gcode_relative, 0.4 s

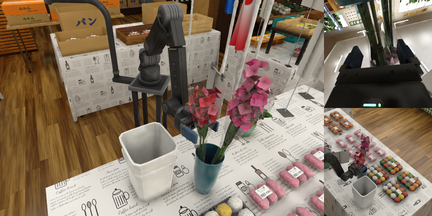R 407 329 286, 62 79 2, -79 62 0, 86. Camera 909 326 736, -77 -22 -59, -28 96 0

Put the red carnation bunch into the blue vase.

G91 G1 X-32.9 Y-26.3 Z-2.4 A0.7 B0.4 C-5.6 S86.5
